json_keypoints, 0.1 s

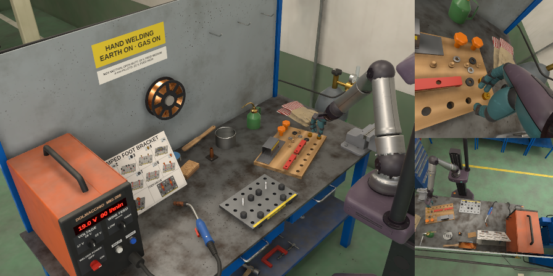R 556 -253 101, 3 -1 -100, 93 -38 3, 31, tips 15 24 124, 23 70 126, 7 69 125, -10 40 66, -21 39 60. Base. Camera -437 1335 1332, 63 -54 -57, -67 -74 -5
{"arm": {"points": [553.1, -251.7, 221.3, 533.0, -243.1, 100.7, 579.8, -262.2, 102.1], "thumb": [15.1, 24.0, 124.3], "index": [23.3, 69.7, 125.8], "middle": [6.6, 69.4, 125.4], "ring": [-9.8, 40.2, 65.9], "little": [-20.9, 39.2, 59.6]}, "base": [0.0, 0.0, 0.000]}

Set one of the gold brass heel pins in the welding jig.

{"arm": {"points": [570.6, -302.2, 208.6, 551.3, -293.2, 87.7, 597.5, -314.7, 89.6], "thumb": [15.2, 23.4, 124.4], "index": [23.3, 69.5, 125.8], "middle": [6.6, 69.6, 125.4], "ring": [-9.9, 40.0, 65.1], "little": [-21.1, 38.9, 59.2]}}
